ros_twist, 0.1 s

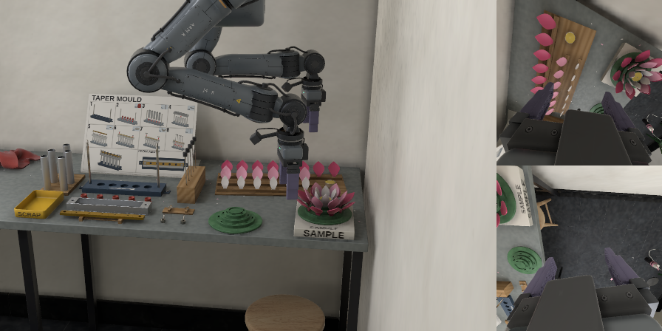R 139 -250 242, 0 0 -100, 0 -100 0, 94. L 301 249 255, 0 0 -100, 0 -100 0, 94. Base. Camera -158 -1797 898, 11 93 -36, 99 -12 1

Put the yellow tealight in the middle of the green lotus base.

right_twist: {linear: {x: 0.000, y: 0.000, z: 0.000}, angular: {x: 0.00, y: 0.00, z: 0.00}}
right_gripper: {position: 0.094}
left_twist: {linear: {x: 0.066, y: 0.038, z: -0.097}, angular: {x: 0.00, y: 0.00, z: 0.09}}
left_gripper: {position: 0.054}
cmd_vel: {linear: {x: 0.000, y: 0.000}, angular: {z: 0.00}}
